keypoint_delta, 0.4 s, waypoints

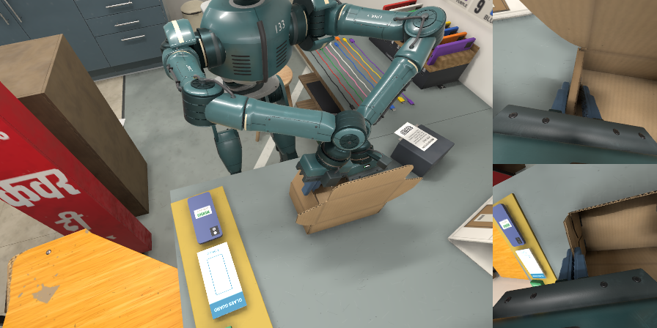R 114 591 337, -27 96 -7, 92 28 26, 2. L 309 702 375, 29 81 -50, -95 17 -27, 24. Base. Camera 724, -6 81 58, 100 7 0

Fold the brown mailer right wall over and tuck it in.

R427505478548514514559505517 L498509501505497499497499497 B500500500
